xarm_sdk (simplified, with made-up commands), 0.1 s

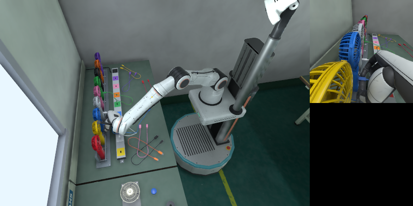R 844 30 65, 53 -13 -84, -23 -97 1, 2, tips 20 52 152, 25 86 157, 9 64 89, -15 61 79, -31 60 72. Base. Camera 669 787 1137, -15 -62 -77, -97 24 -1
arm.set_servo_cartesian([844.0, 30.4, 65.3, 179.5, -33.0, -13.1])
arm.set_gripper_position(12)
arm.move_thumb(20.3, 51.9, 151.9)
arm.move_index(25.0, 86.1, 157.2)
arm.move_middle(8.7, 64.2, 88.6)
arm.move_ring(-14.6, 61.3, 79.3)
arm.move_little(-31.3, 59.6, 72.2)
base.move(0.0, 0.0, 0.0)

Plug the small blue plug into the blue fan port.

arm.set_servo_cartesian([839.6, 32.7, 74.4, 179.5, -32.9, -13.1])
arm.set_gripper_position(48)
arm.move_thumb(22.8, 46.9, 153.4)
arm.move_index(25.0, 89.3, 156.5)
arm.move_middle(8.8, 61.5, 100.1)
arm.move_ring(-14.6, 58.5, 87.2)
arm.move_little(-30.8, 56.9, 78.6)
